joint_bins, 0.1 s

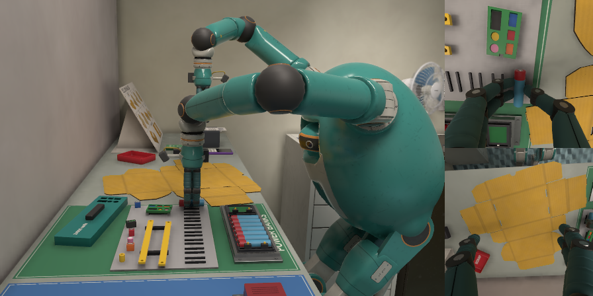R joints 154 64 -112 106 -55 77 151, 465 -130 210, 0 0 -100, 0 100 0, 126, tips 0 -75 146, 12 74 147, -12 74 147. L joints 113 64 -89 105 -85 75 -26, 506 166 29, 1 0 -100, 0 -100 0, 13, tips 0 16 145, 12 -14 147, -12 -14 147. Torso joints 390. Base. Camera 538 1155 386, -11 -97 -22, -99 10 3

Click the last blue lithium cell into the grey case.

128 128 128 128 128 128 128 255 128 128 128 128 128 128 128 128 128 130 130 129 131 129 131 129 0 128 128 128 128 128 128 128 128 128 128 128 128 128
